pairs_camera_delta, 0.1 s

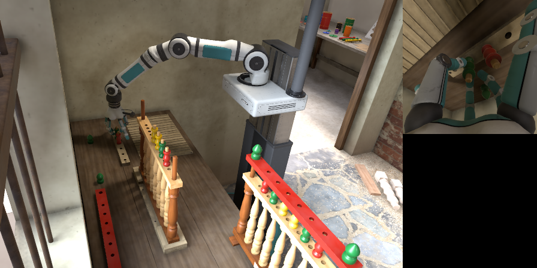R -459 -18 1760, -7 85 52, -92 15 -37, 33, tips 0 -24 146, 113 -37 129, 15 20 147, -15 20 147, -109 -35 132. Base. Camera 1004, 7 -85 -52

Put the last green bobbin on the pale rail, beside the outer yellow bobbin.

position x=+0 y=+0 z=+0 grip=-15 thumb thumb_x=+0 thumb_y=+7 thumb_z=+0 index index_x=+0 index_y=+1 index_z=+0 middle middle_x=-4 middle_y=-5 middle_z=+0 ring ring_x=+4 ring_y=-6 ring_z=+0 little little_x=-3 little_y=-1 little_z=-3
